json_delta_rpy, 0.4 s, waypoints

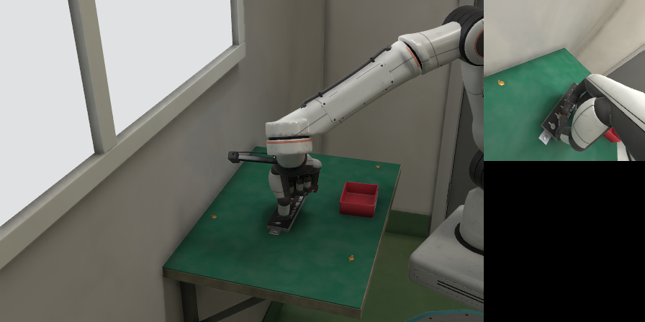R 427 335 21, 0 0 -100, 54 -84 0, 0, tips 24 53 155, 26 78 156, 9 63 90, -14 61 81, -31 59 73. Camera -288 1255 767, 60 -65 -46, -75 -66 -4

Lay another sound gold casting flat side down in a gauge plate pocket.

{"arm": {"position": {"x": 1.6, "y": 0.6, "z": -6.5}, "rotation": {"roll": -0.6, "pitch": 0.4, "yaw": -0.5}, "thumb": {"thumb_x": 0.3, "thumb_y": 3.6, "thumb_z": -1.6}, "index": {"index_x": -0.2, "index_y": -1.9, "index_z": -1.0}, "middle": {"middle_x": 0.0, "middle_y": -1.1, "middle_z": 4.7}, "ring": {"ring_x": -0.4, "ring_y": -1.7, "ring_z": 4.0}, "little": {"little_x": 1.3, "little_y": -1.5, "little_z": 3.8}}}
